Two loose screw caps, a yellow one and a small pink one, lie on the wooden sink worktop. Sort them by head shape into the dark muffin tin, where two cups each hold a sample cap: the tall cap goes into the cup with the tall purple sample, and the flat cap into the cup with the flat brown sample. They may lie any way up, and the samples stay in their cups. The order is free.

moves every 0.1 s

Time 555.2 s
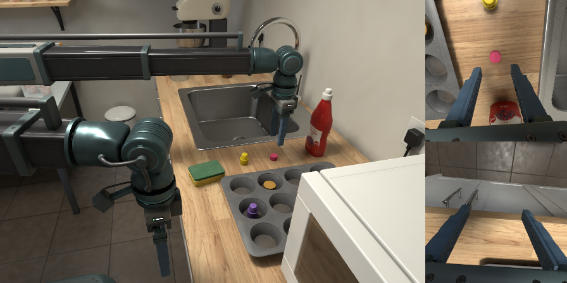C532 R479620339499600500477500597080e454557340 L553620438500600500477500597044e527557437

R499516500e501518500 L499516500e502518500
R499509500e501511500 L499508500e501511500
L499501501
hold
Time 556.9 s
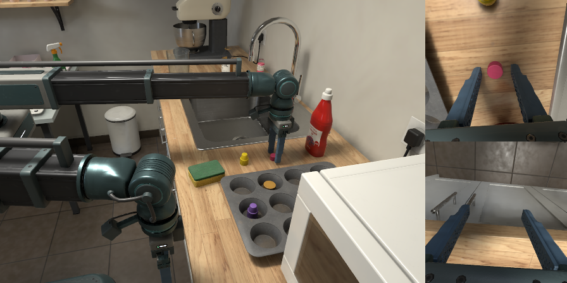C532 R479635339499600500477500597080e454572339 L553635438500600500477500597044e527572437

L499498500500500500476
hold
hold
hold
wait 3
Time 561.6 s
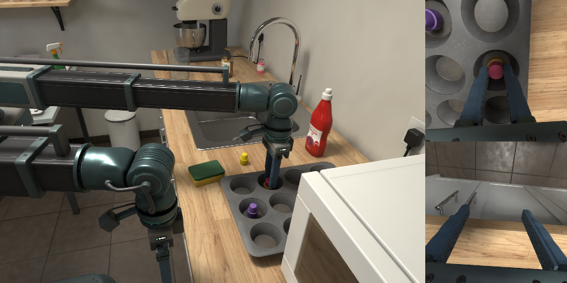C532 R479630339499600500477500597080e454567340 L543630402500600500477500597023e517567405

hold
L499498501
hold
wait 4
R499498500
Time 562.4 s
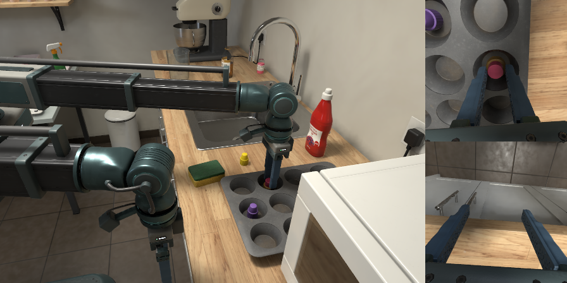C532 R479630339499600500477500597080e454567340 L543630402500600500477500597028e517567405

R499494500e500495500 L499493500e500495500
R499487501e500489500 L499487500e500489500
R499484501e500485500 L499483500e500485500
R499487500e500489500 L499487500e500489500
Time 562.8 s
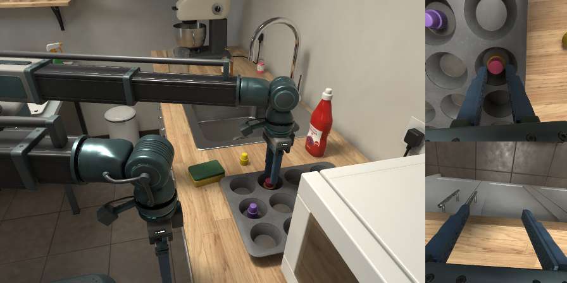C532 R479626339499600500477500597080e454563340 L543626402500600500477500597028e517563405

hold
L499498501
hold
hold
hold
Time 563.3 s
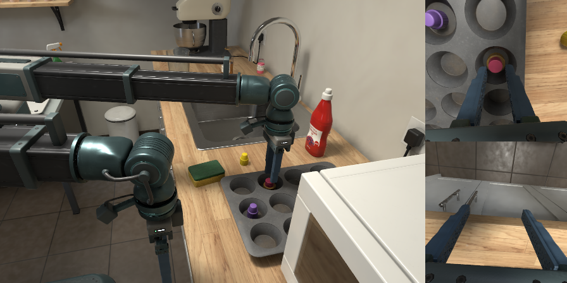C532 R480625339499600500477500597080e454562339 L543625402500600500477500597028e517562405

L493498512500500500512
L487498526
L481497538
L479498542
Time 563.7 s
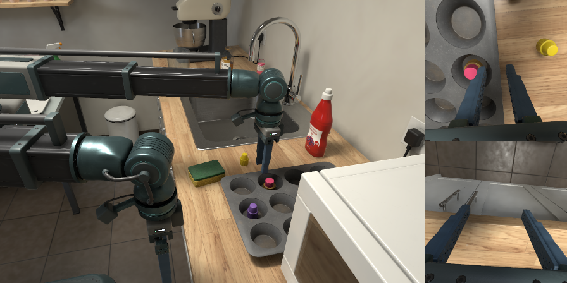C532 R480625339499600500477500597080e454562339 L538625412500600500477500597030e513562414

R499498501 L478498544
L478498544
L482498536
L488498524
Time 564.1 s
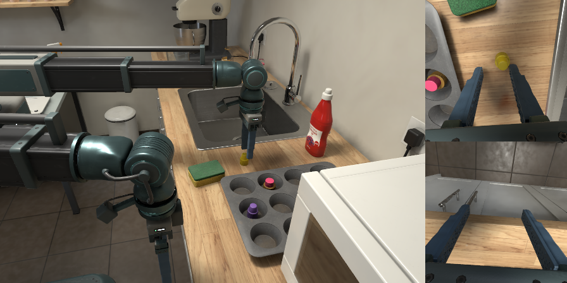C532 R479625339499600500477500597080e454562340 L529625431500600500477500597040e504562429

L494498511
hold
hold
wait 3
R499503500e500505500 L499503501e500505500
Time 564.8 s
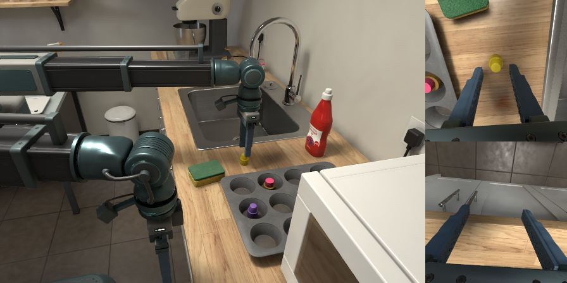C532 R480625339499600500477500597080e454562340 L528625432500600500477500597040e503562432

R499510500e500512500 L499510501e500512500
R499515500e500516500 L499514501e500516500
R499512500e500514500 L499512500e500514500
R499505500 L499505500
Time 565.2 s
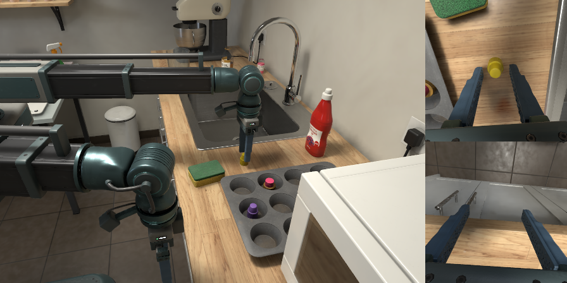C532 R480631339499600500477500597080e454568340 L528631432500600500477500597040e502568432

hold
hold
L499498500500500499474
hold
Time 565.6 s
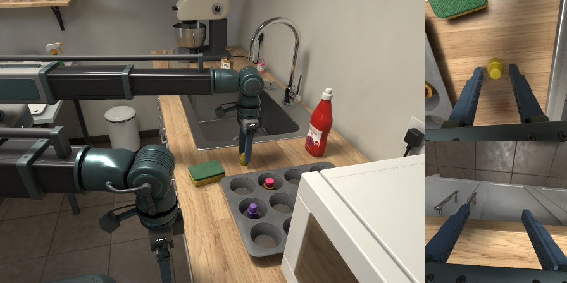C532 R480631339499600500477500597080e454568340 L528631432500600500477500597040e502568432

L499498500500500500500
hold
hold
hold
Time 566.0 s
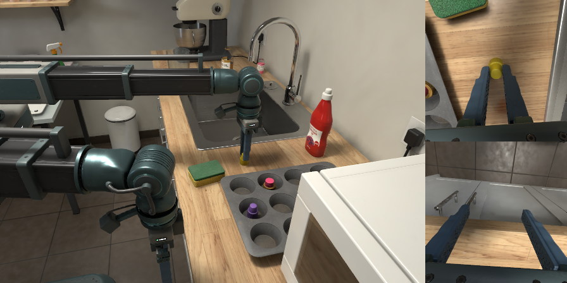C532 R480631339499600500477500597080e454568340 L528631432500600500477500597019e502568432

hold
L499498500500500500493
L499498500500500500504
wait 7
R499495500e500496500 L499494501e500496500
R499490500e500491500 L499489501e500491500
R498488500e500490500 L499488500e500490500
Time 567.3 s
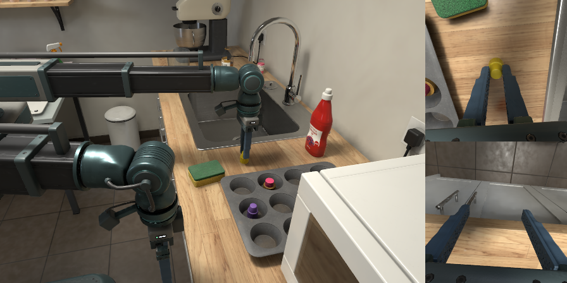C532 R480629339499600500477500597080e454566340 L528629432500600500477500597018e502566432

R498492500e500494500 L499492500e500494500
R499497500
hold
hold
hold
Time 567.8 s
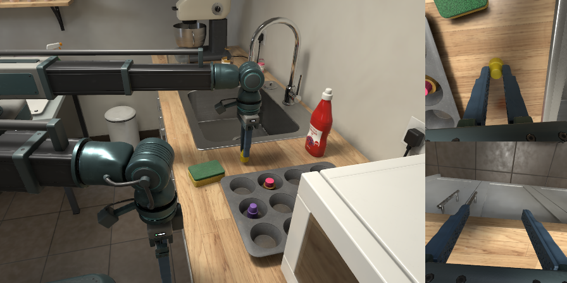C532 R479628339499600500477500597080e454565340 L528628432500600500477500597018e502565432

L498498497502500492500
L496496493503500484500
L495492488504500481500
L497489484504500481500
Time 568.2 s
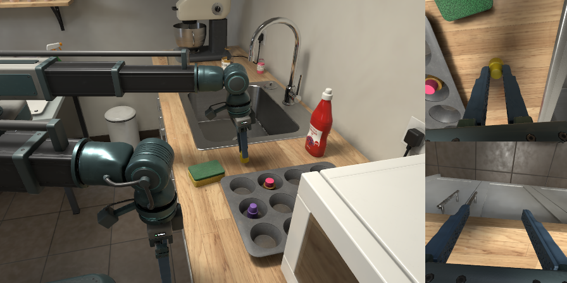C532 R479628339499600500477500597080e454565339 L527627429518598504477500597018e490565427

L499487480504500481500
L499484476504500482500
L500483473504500484500
L501484469503500486500
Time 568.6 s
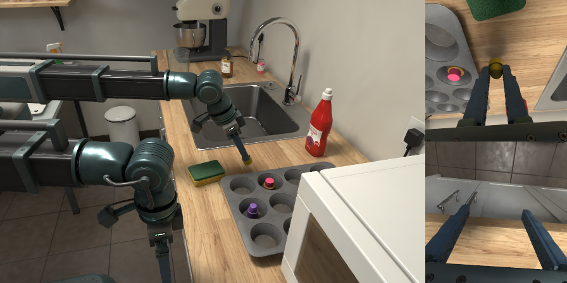C532 R479628339499600500477500597080e454565340 L527621419544589510477500597018e474565415

L504490462502500492500
L506495455
L508498452
L507499452
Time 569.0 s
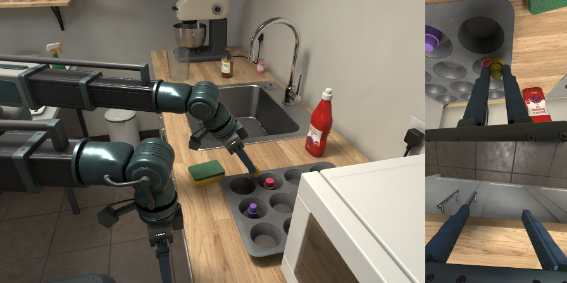C532 R480628339499600500477500597080e454565340 L530619400550586512477499597018e474565398

L506498453
L506498454499500500500
L505498464
L504498476
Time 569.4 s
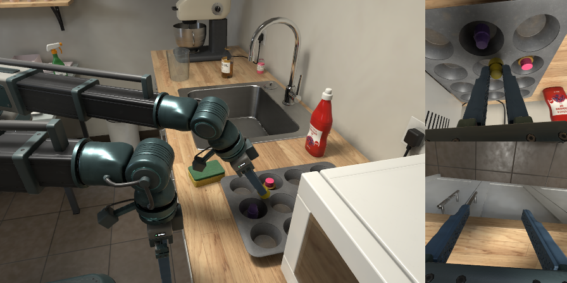C532 R479628339499600500477500597080e454565340 L533619381550586512477500597018e478565382

R499498501 L501498488
hold
hold
hold
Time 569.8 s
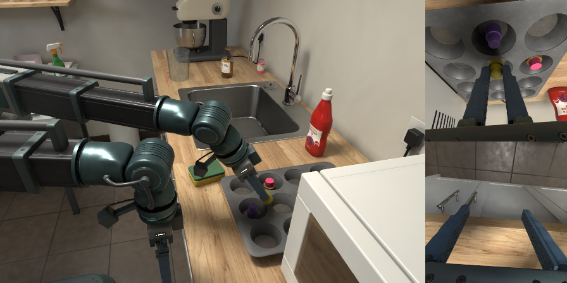C532 R479628339499600500477500597080e454565340 L534619378550586512477500597018e479565379

hold
L497500500500500502500
L495502500499500504500
L494503500499500504500
L494503500499500504500
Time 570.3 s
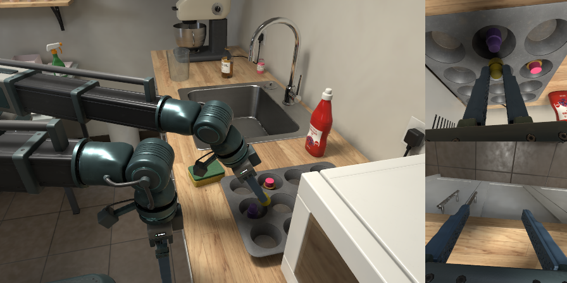C532 R479628339499600500477500597080e454565340 L532620378546588511477500597018e479565379

L494503499499500505500
L494501499
L493499500
L493498499
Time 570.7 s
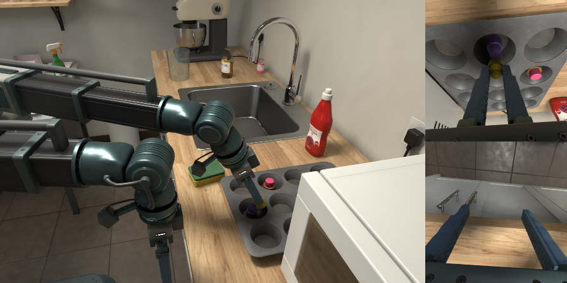C532 R479628339499600500477500597080e454565340 L530622377542590510477500597018e480565379

L493498499
L494499499
L497499500499500501500
L501500501499500502500
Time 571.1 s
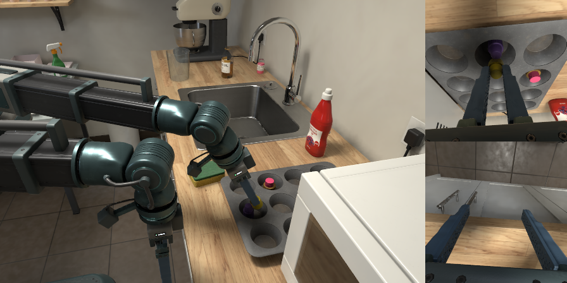C532 R479628339499600500477500597080e454565340 L528622377542590510477500597018e478565379

L503501501499500503500
L502501501499500504500
L501502502499500505500
L501503501499500505500
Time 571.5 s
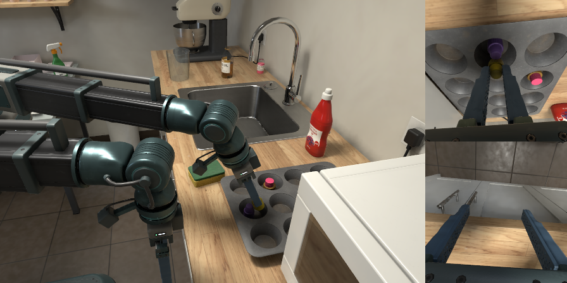C532 R479628339499600500477500597080e454565340 L530623377536593508477500597018e483565380

L501503501499500505500
L500502501499500505500
L499502500499500506500
L499502500499500505500
